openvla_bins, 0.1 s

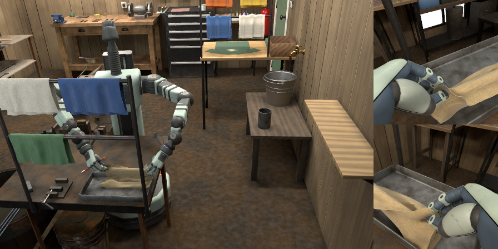R -399 213 1581, 70 60 40, 4 53 -85, 0, tips 12 42 101, 20 45 105, 3 46 105, -11 41 102. L -185 218 1551, -59 64 49, 15 -51 85, 0, tips 16 -38 102, 21 -48 105, 3 -48 105, -10 -43 102. Base. Camera 1724, -4 -88 -47

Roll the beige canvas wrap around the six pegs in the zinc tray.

127 131 126 130 129 131 0 128 128 128 128 128 128 128 128 128 128 128 128 127 132 126 131 130 126 0 128 128 128 128 128 128 128 128 128 128 128 128 128 128 128
